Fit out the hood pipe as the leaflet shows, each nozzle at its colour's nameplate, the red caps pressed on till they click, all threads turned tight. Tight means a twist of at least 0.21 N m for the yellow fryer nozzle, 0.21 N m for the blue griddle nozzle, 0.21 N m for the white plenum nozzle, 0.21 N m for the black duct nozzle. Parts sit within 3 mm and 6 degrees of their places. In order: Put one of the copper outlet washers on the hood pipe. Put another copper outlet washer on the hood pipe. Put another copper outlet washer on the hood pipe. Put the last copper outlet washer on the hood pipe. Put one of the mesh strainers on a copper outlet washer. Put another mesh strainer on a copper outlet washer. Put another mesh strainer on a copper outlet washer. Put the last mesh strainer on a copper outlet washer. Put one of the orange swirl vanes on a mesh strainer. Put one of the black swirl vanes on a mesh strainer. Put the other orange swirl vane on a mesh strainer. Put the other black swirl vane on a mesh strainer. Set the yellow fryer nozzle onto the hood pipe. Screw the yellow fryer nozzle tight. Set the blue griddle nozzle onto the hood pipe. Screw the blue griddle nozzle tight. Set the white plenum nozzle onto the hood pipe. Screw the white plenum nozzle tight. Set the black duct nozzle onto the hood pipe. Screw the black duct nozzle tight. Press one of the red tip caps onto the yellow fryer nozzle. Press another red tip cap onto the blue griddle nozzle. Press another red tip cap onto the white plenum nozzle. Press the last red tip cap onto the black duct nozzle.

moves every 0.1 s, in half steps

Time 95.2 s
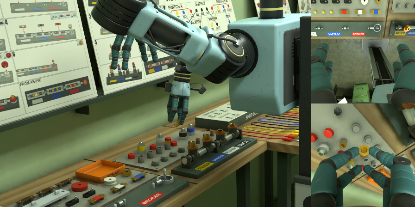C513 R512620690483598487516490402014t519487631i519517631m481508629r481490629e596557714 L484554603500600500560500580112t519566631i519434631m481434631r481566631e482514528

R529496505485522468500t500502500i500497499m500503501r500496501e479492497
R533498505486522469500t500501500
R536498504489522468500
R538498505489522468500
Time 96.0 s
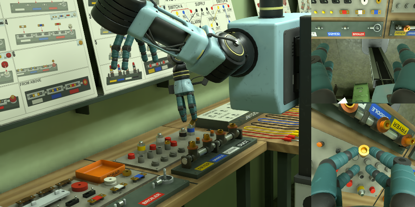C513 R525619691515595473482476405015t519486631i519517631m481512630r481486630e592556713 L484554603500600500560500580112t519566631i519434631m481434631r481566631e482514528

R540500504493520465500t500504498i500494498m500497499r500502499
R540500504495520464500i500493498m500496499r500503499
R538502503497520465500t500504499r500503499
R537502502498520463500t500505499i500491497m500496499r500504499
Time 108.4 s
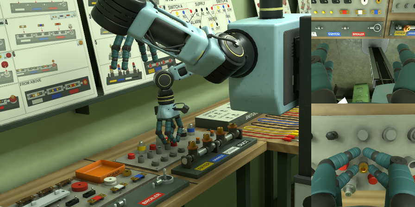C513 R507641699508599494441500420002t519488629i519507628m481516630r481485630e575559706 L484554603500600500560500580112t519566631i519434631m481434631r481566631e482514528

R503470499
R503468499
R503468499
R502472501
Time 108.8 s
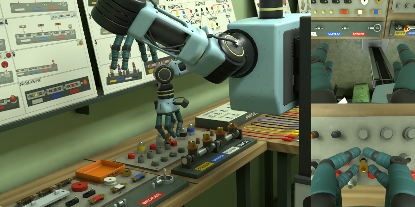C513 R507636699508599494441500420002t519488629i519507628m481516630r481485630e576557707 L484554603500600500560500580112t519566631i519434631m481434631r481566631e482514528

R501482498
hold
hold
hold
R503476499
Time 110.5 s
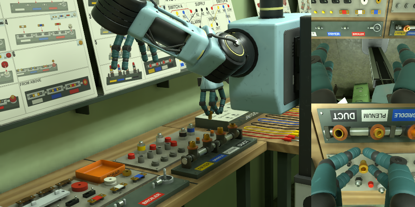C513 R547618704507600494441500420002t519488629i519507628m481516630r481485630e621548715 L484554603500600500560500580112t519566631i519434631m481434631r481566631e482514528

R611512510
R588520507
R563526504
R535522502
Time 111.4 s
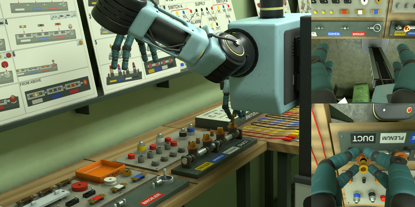C513 R567623706508599494441500420002t519488629i519507628m481516630r481485630e637549709 L484554603500600500560500580112t519566631i519434631m481434631r481566631e482514528

hold
R501502498
R500504500
R501508498
R501510498
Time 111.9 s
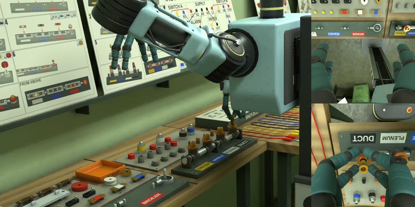C513 R567624706508599494441500420002t519488629i519507628m481516630r481485630e637550709 L484554603500600500560500580112t519566631i519434631m481434631r481566631e482514528

R501512498
R501514498
R501514498
R501514498
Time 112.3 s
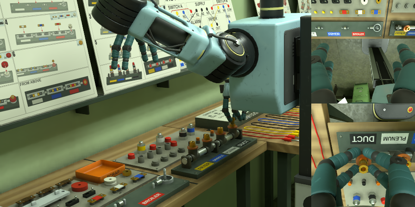C513 R567626706508599494441500420002t519488629i519507628m481516630r481485630e636550710 L484554603500600500560500580112t519566631i519434631m481434631r481566631e482514528

R501512498
R501512498
R501512498
R501510498
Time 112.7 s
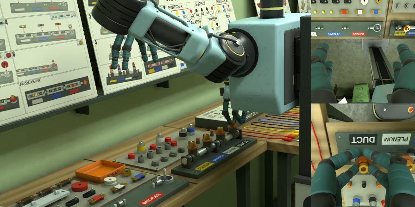C513 R567629706508599494441500420002t519488629i519507628m481516630r481485630e636550710 L484554603500600500560500580112t519566631i519434631m481434631r481566631e482514528

hold
hold
hold
hold
Rt500498500i500503501m500495498r500505498
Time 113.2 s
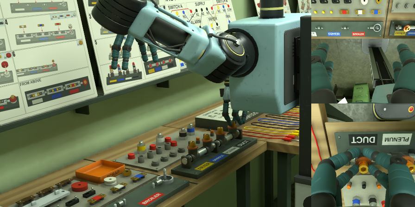C513 R567629706508599494441500420002t519488629i519507628m481516630r481485630e636550710 L484554603500600500560500580112t519566631i519434631m481434631r481566631e482514528

Rt500494502i500509503m500500499r500499500
Rt500492502i500512503m500503500r500495500
Rm500503501r500495501
R501496498m500503501
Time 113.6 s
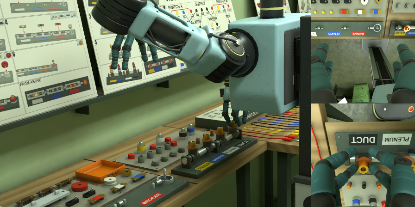C513 R567629706508599494441500420021t519481631i519518630m481519631r481481631e636550710 L484554603500600500560500580112t519566631i519434631m481434631r481566631e482514528

R496478500m500502501
R481460502m500501500
R449456508
R419466516e422488528
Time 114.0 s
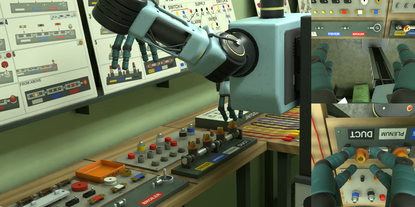C513 R562624707508599494441500420022t519480631i519519631m481520631r481480631e633550711 L485554603500600500560500580112t519566631i519434631m481434631r481566631e482514528

R394482521e394490530
R385500521e383494525
R392530521502500501500
R407558517
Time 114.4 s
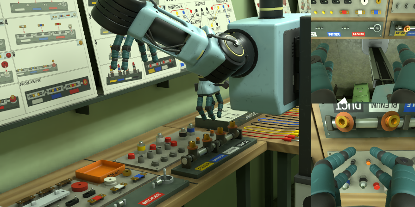C513 R543625711509599493441500420022t519480631i519519631m481520631r481480631e614549716 L484554603500600500560500580112t519566631i519434631m481434631r481566631e482514528

R435584510
R462596506
R483590503
R497574501
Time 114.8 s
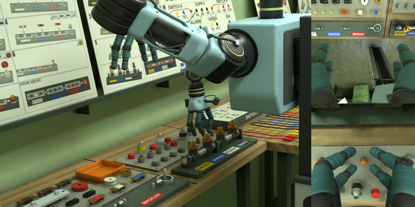C513 R536641713509599494441500420022t519480631i519519631m481520631r481480631e602555715 L484554603500600500560500580112t519566631i519434631m481434631r481566631e482514528

R503546499
hold
hold
hold
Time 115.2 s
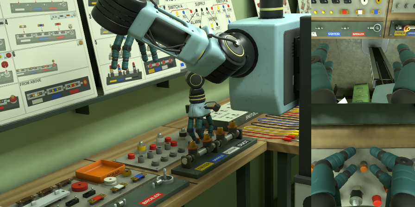C513 R536645713508599494441500420022t519480631i519519631m481520631r481480631e601557715 L484554603500600500560500580112t519566631i519434631m481434631r481566631e482514528

R501500498
hold
Rt500505500i500496500m500495500r500506499
hold
Rt500505500r500505500
Rt500505500i500496500m500495500r500504500
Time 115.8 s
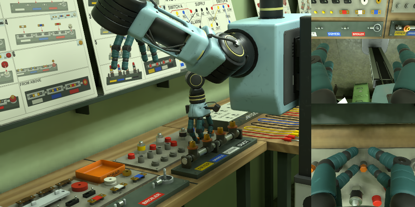C513 R536645713508599494441500420015t519484631i519516631m481516631r481484631e601557715 L484554603500600500560500580112t519566631i519434631m481434631r481566631e482514528

Rt500505500i500496500m500495500r500504500
Rt500505500m500495500r500505500
Rt500505500i500496500m500501500r500499500
Rt500505500i500496501m500501500r500499500
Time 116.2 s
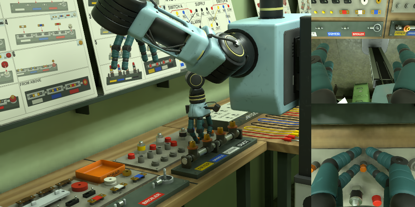C513 R536645713508600494441500420004t519491631i519512631m481514632r481486632e601557715 L484554603500600500560500580112t519566631i519434631m481434631r481566631e482514528

Rt500505500i500496500
Ri500496500
Ri500495500r500501500
Rt500503499i500495498m500494498r500506498
Rt500504498i500495497m500493497r500507497
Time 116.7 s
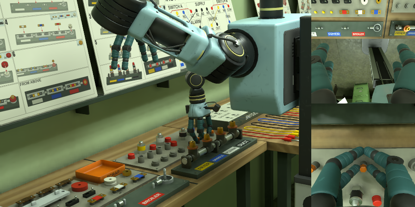C513 R536645713508599494441500420000t519495631i519508632m481514631r481486631e601557715 L484554603500600500560500580112t519566631i519434631m481434631r481566631e482514528

Rm500493498r500506498
Rt500503498m500494498
Ri500495498
hold
R503492499
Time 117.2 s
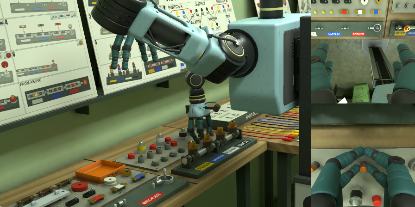C513 R536645713508599494441500420000t519495631i519508631m481513631r481487631e601557715 L484554603500600500560500580112t519566631i519434631m481434631r481566631e482514528

R503482499
R501460498t500502499i500496498e505482503
R501438498e509468504
R501412494
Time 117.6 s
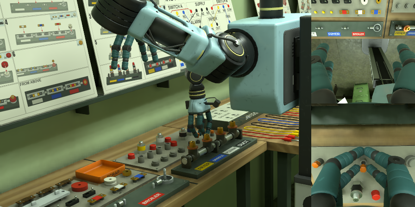C513 R536641712508600494441500420000t519495631i519508631m481513631r481487631e602555715 L484554603500600500560500580112t519566631i519434631m481434631r481566631e482514528

R499396484
R495402451
R491424418
R487454389
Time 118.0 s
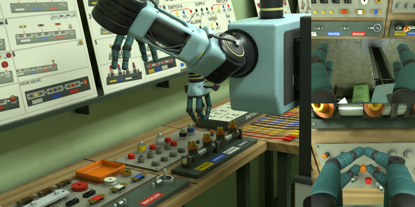C513 R535623706508600495441500420000t519495631i519508630m481513631r481487631e605549716 L484554603500600500560500580112t519566631i519434631m481434631r481566631e482514528

R484476374
R483490367e445494495
R484496365
R486500364
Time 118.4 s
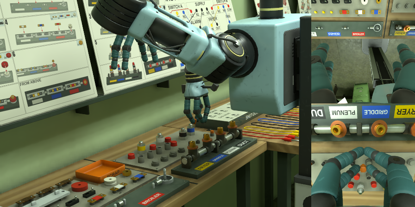C513 R532620687508600495441501420000t519495631i519508630m481513631r481487631e596548715 L484554603500600500560500580112t519566631i519434631m481434631r481566631e482514528

R486502364t500502499
R486504369
R486504375i500497499
R488512396
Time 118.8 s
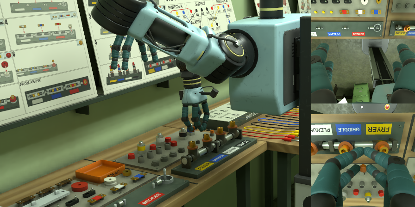C513 R529621662508600495441501420000t519495630i519508630m481513631r481487631e582549711 L484554603500600500560500580112t519566631i519434631m481434631r481566631e482514528

R491518422e443510472
R496516454
hold
hold
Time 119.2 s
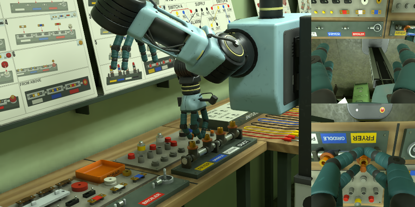C513 R527623651508600495441501420000t519495630i519508631m481513631r481487631e575551707 L484554603500600500560500580112t519566631i519434631m481434631r481566631e482514528

hold
hold
hold
R503502499
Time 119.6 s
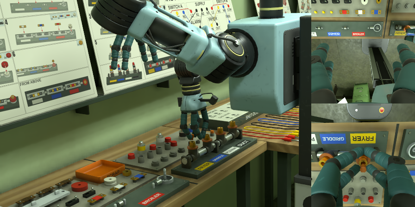C513 R527623651508600494441500420000t519495630i519508631m481513631r481487631e575551707 L484554603500600500560500580112t519566631i519434631m481434631r481566631e482514528

R503504499
R502508501
R502510501
R502512501
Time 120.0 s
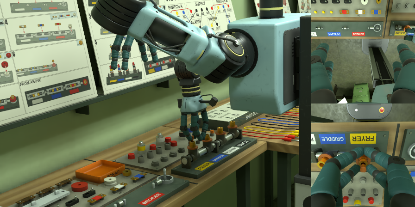C513 R527625651508599494441500420000t519495630i519508631m481513631r481487631e575551707 L484554603500600500560500580112t519566631i519434631m481434631r481566631e482514528

R503514499
R503514499
hold
hold
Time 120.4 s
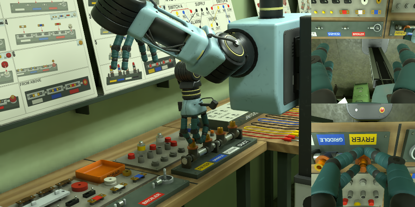C513 R527627651508599494441500420000t519495630i519508631m481513631r481487631e575553707 L484554603500600500560500580112t519566631i519434631m481434631r481566631e482514528

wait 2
Rt500499500i500499499m500497499r500503499
Rt500491500i500506500m500502499r500498499
Rt500486501i500512501m500506500r500494500
Rt500487501m500506500r500494500
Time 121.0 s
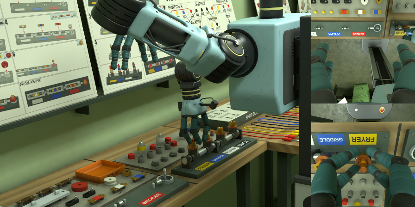C513 R527627651508600494441500420009t519487631i519513631m481515631r481485631e575553707 L484554603500600500560500580112t519566631i519434631m481434631r481566631e482514528

hold
Rt500497500i500503500
R502496501
R501480507
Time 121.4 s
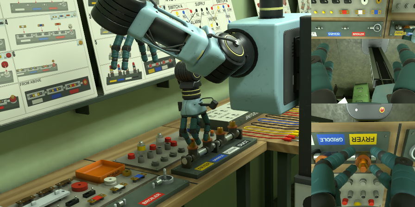C513 R527627651508600494441500420024t519480631i519520631m481520631r481480631e575553707 L484554603500600500560500580112t519566631i519434631m481434631r481566631e482514528

R502462519t500501500
R503458548
R503464580
R504478605
